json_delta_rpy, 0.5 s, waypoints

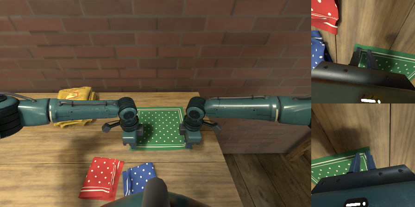R 446 -136 833, 0 0 -100, -100 0 0, 18. L 444 94 833, 0 -1 -100, 100 0 0, 20. Base. Head 0 42. Camera 112 0 1362, 74 0 -67, 0 -100 0

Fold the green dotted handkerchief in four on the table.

{"right": {"position": {"x": -29.3, "y": 0.2, "z": -1.0}, "rotation": {"roll": -0.2, "pitch": 0.6, "yaw": 0.2}, "grip": 0.16}, "left": {"position": {"x": -28.9, "y": 1.1, "z": -2.0}, "rotation": {"roll": 0.5, "pitch": 0.3, "yaw": 0.0}, "grip": 0.16}, "base": {"forward": -0.7, "left": 0.0, "turn_left": 0.0}, "head": {"pan": 0.0, "tilt": 0.2}}
